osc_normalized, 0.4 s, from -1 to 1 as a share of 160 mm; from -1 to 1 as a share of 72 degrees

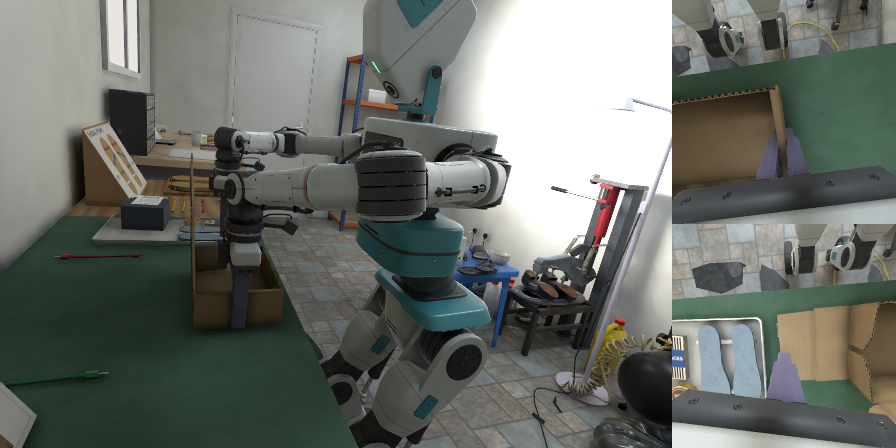R 467 -251 62, 0 -2 -100, 21 98 -2, 0. L 461 144 17, 1 0 -100, -1 100 0, 9. Base. Camera 538 824 422, -34 -90 -27, -94 31 12

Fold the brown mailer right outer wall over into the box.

[0.006, -0.109, -0.215, -0.005, 0.004, 0.150, 1.00, 0.001, 0.017, 0.000, 0.000, 0.000, 0.000, 0.90, 0.000, 0.000, 0.000]
